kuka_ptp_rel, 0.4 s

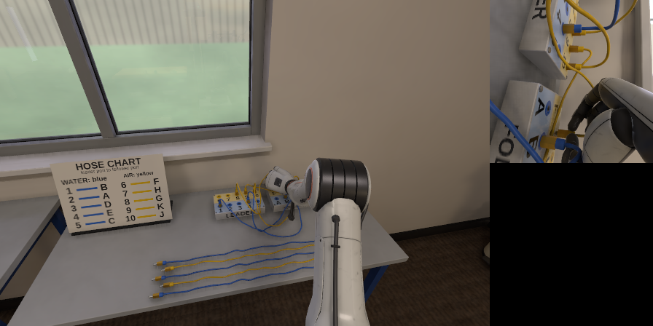R joints 19 43 95 124 35 141, 847 -193 67, 66 -48 -58, 63 78 8, 0, tips 21 53 155, 26 79 159, 9 64 89, -14 60 80, -31 60 72. Torso joints 468. Base. Camera 28 140 774, 82 -15 -56, -18 -98 0

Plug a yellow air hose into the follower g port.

PTP_REL {A1 0.21, A2 -0.40, A3 -0.07, A4 -1.08, A5 0.17, A6 0.88}
GRIP(0.1)
SET_thumb({thumb_x 0.0, thumb_y -1.3, thumb_z 0.7})
SET_index({index_x 0.3, index_y 1.8, index_z 1.2})
SET_middle({middle_x 0.0, middle_y -0.1, middle_z 0.9})
